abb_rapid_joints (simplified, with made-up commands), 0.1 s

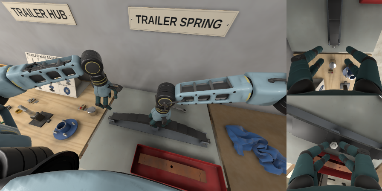R joints 106 17 -113 112 -82 68 -22, 361 -7 134, 0 0 -100, 37 -93 0, 23, tips 18 -20 131, 19 19 131, -19 20 131, -19 -19 131. L joints 104 73 -99 127 96 -91 54, 379 260 211, 0 0 -100, -100 0 0, 56, tips 19 36 131, 19 -36 131, -19 -36 131, -19 36 131. Torso joints 712. Base. Camera 129 20 608, 63 15 -76, 23 -97 0
T_ROB_R: MoveAbsJ [106.4,17.0,-112.9,112.1,-81.5,68.0,-21.6], v10, fine, tool0;
T_ROB_R: g_MoveTo 23.2;
T_ROB_R: Set_thumb [18.1,-20.0,130.8];
T_ROB_R: Set_index [18.6,19.5,130.8];
T_ROB_R: Set_middle [-18.6,19.6,130.9];
T_ROB_R: Set_ring [-18.6,-19.2,130.6];
T_ROB_L: MoveAbsJ [104.3,72.7,-98.9,127.3,96.2,-91.1,54.2], v10, fine, tool0;
T_ROB_L: g_MoveTo 55.8;
T_ROB_L: Set_thumb [18.6,36.1,130.7];
T_ROB_L: Set_index [18.6,-36.0,130.6];
T_ROB_L: Set_middle [-18.6,-36.0,130.8];
T_ROB_L: Set_ring [-18.6,35.9,131.0];
Set_torso [711.9];
Set_base [0.0,0.0,0.0];

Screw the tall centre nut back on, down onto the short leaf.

T_ROB_R: MoveAbsJ [104.9,19.3,-111.7,112.0,-82.7,69.7,-59.7], v100, fine, tool0;
T_ROB_R: g_MoveTo 23.7;
T_ROB_R: Set_thumb [18.1,-19.3,130.8];
T_ROB_R: Set_index [18.6,19.2,130.3];
T_ROB_R: Set_middle [-18.6,19.4,130.5];
T_ROB_R: Set_ring [-18.6,-19.6,130.8];
T_ROB_L: MoveAbsJ [104.3,72.8,-98.9,127.3,96.2,-91.1,54.2], v10, fine, tool0;
T_ROB_L: g_MoveTo 56.8;
T_ROB_L: Set_thumb [18.6,37.0,130.7];
T_ROB_L: Set_index [18.6,-36.3,130.6];
T_ROB_L: Set_middle [-18.6,-36.3,130.8];
T_ROB_L: Set_ring [-18.6,36.0,131.0];
